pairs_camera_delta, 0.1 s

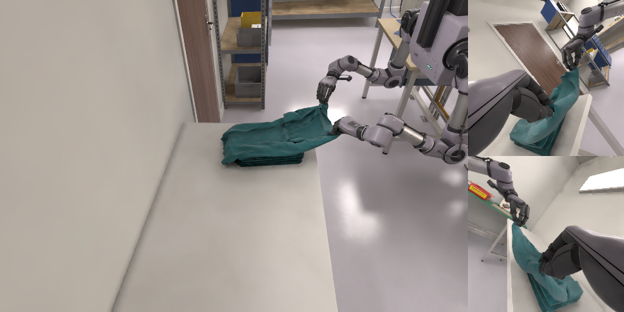R 470 -278 1579, -25 95 18, -45 5 -89, 0, tips 13 40 125, 21 52 126, 5 54 127, -11 47 122, -28 48 110. L 477 -115 1398, -27 28 92, 48 87 -12, 0, tips 14 -40 125, 21 -55 127, 5 -54 127, -11 -47 122, -28 -48 109. Base. Camera 1868, -6 -74 -67

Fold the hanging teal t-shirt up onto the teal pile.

R: position x=-1 y=+0 z=+0 thumb thumb_x=+9 thumb_y=+45 thumb_z=-29 index index_x=-2 index_y=-28 index_z=-15 middle middle_x=+0 middle_y=-16 middle_z=-9 ring ring_x=+0 ring_y=+0 ring_z=+0 little little_x=+0 little_y=+0 little_z=+0 | L: position x=-1 y=+0 z=-1 rotation rx=+0.1 ry=+0.0 rz=+0.0 thumb thumb_x=+8 thumb_y=-47 thumb_z=-29 index index_x=-2 index_y=+28 index_z=-15 middle middle_x=+0 middle_y=+17 middle_z=-10 ring ring_x=-1 ring_y=+0 ring_z=+0 little little_x=+0 little_y=+0 little_z=+0 | base forward=-7 left=+1 turn_left=+0.0
